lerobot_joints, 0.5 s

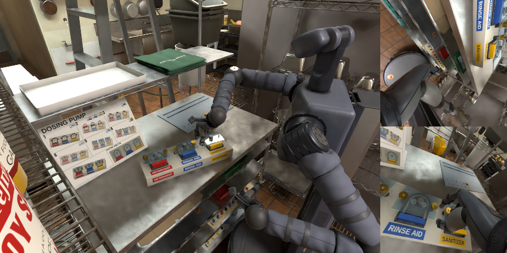R joints 93 1 -101 99 66 -107 149, 480 38 118, 11 8 -99, 63 -78 0, 42, tips 15 25 124, 24 68 125, 4 95 125, -12 53 122, -21 39 59. L joints -53 24 27 138 91 -78 61, 193 176 52, -14 -99 -5, -51 3 86, 96, tips 15 12 123, 21 -106 124, 4 -106 125, -13 -107 122, -28 -104 102. Torso joints 733. Base. Camera 169 838 771, 34 -76 -56, -92 -40 -1
{"right_j1.pos": 92.9, "right_j2.pos": 1.1, "right_j3.pos": -100.5, "right_j4.pos": 98.7, "right_j5.pos": 65.9, "right_j6.pos": -107.4, "right_j7.pos": 149.3, "right_grip.pos": 44, "right_thumb_x.pos": 15.0, "right_thumb_y.pos": 24.6, "right_thumb_z.pos": 124.3, "right_index_x.pos": 23.5, "right_index_y.pos": 68.4, "right_index_z.pos": 125.2, "right_middle_x.pos": 3.6, "right_middle_y.pos": 95.4, "right_middle_z.pos": 125.0, "right_ring_x.pos": -11.6, "right_ring_y.pos": 53.0, "right_ring_z.pos": 122.3, "right_little_x.pos": -21.5, "right_little_y.pos": 39.3, "right_little_z.pos": 59.5, "left_j1.pos": -52.7, "left_j2.pos": 23.6, "left_j3.pos": 27.2, "left_j4.pos": 137.7, "left_j5.pos": 90.6, "left_j6.pos": -78.0, "left_j7.pos": 60.8, "left_grip.pos": 100, "left_thumb_x.pos": 15.1, "left_thumb_y.pos": 12.0, "left_thumb_z.pos": 123.1, "left_index_x.pos": 21.1, "left_index_y.pos": -105.7, "left_index_z.pos": 124.2, "left_middle_x.pos": 4.0, "left_middle_y.pos": -106.2, "left_middle_z.pos": 125.3, "left_ring_x.pos": -12.5, "left_ring_y.pos": -106.9, "left_ring_z.pos": 121.5, "left_little_x.pos": -28.1, "left_little_y.pos": -104.4, "left_little_z.pos": 102.2, "t1.pos": 732.7, "forward.pos": 0.0, "left.pos": 0.0, "turn_left.pos": 0.0}

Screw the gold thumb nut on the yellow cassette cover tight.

{"right_j1.pos": 93.8, "right_j2.pos": 4.3, "right_j3.pos": -101.4, "right_j4.pos": 104.9, "right_j5.pos": 62.7, "right_j6.pos": -103.8, "right_j7.pos": 143.9, "right_grip.pos": 44, "right_thumb_x.pos": 15.6, "right_thumb_y.pos": 25.0, "right_thumb_z.pos": 124.7, "right_index_x.pos": 23.8, "right_index_y.pos": 69.4, "right_index_z.pos": 125.8, "right_middle_x.pos": 3.8, "right_middle_y.pos": 95.4, "right_middle_z.pos": 124.9, "right_ring_x.pos": -11.6, "right_ring_y.pos": 52.9, "right_ring_z.pos": 122.3, "right_little_x.pos": -21.0, "right_little_y.pos": 39.3, "right_little_z.pos": 58.8, "left_j1.pos": -52.7, "left_j2.pos": 23.5, "left_j3.pos": 27.1, "left_j4.pos": 137.6, "left_j5.pos": 90.5, "left_j6.pos": -78.0, "left_j7.pos": 60.8, "left_grip.pos": 100, "left_thumb_x.pos": 15.1, "left_thumb_y.pos": 12.0, "left_thumb_z.pos": 123.1, "left_index_x.pos": 21.1, "left_index_y.pos": -105.7, "left_index_z.pos": 124.2, "left_middle_x.pos": 4.0, "left_middle_y.pos": -106.2, "left_middle_z.pos": 125.3, "left_ring_x.pos": -12.5, "left_ring_y.pos": -106.9, "left_ring_z.pos": 121.5, "left_little_x.pos": -28.1, "left_little_y.pos": -104.4, "left_little_z.pos": 102.2, "t1.pos": 732.8, "forward.pos": 0.0, "left.pos": 0.0, "turn_left.pos": 0.0}
